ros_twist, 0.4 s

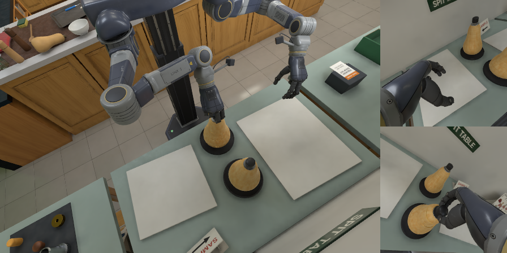R 416 0 241, 0 0 -100, 98 -19 0, 23, tips 12 28 124, 24 65 125, 6 67 125, -10 43 56, -22 42 51. L 440 309 217, -7 -35 -93, -98 18 0, 70, tips 15 -5 124, 24 -89 125, 6 -89 125, -10 -40 66, -21 -39 60. Base. Camera 757 -198 866, -48 11 -87, 45 88 -14

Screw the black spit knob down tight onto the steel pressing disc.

right_twist: {linear: {x: 0.000, y: 0.002, z: 0.000}, angular: {x: -0.01, y: 0.00, z: -0.39}}
right_gripper: {position: 0.022}
right_thumb: {thumb_x: -0.025, thumb_y: -0.078, thumb_z: 0.028}
right_index: {index_x: 0.007, index_y: 0.034, index_z: 0.011}
right_middle: {middle_x: 0.001, middle_y: 0.044, middle_z: 0.017}
right_ring: {ring_x: 0.000, ring_y: 0.000, ring_z: 0.000}
right_little: {little_x: 0.000, little_y: 0.000, little_z: 0.000}
left_twist: {linear: {x: 0.000, y: 0.000, z: 0.000}, angular: {x: 0.00, y: 0.00, z: 0.00}}
left_gripper: {position: 0.070}
left_thumb: {thumb_x: 0.000, thumb_y: 0.000, thumb_z: 0.000}
left_index: {index_x: 0.000, index_y: 0.000, index_z: 0.000}
left_middle: {middle_x: 0.000, middle_y: 0.000, middle_z: 0.000}
left_ring: {ring_x: 0.000, ring_y: 0.000, ring_z: 0.000}
left_little: {little_x: 0.000, little_y: 0.000, little_z: 0.000}
cmd_vel: {linear: {x: 0.000, y: 0.000}, angular: {z: 0.000}}
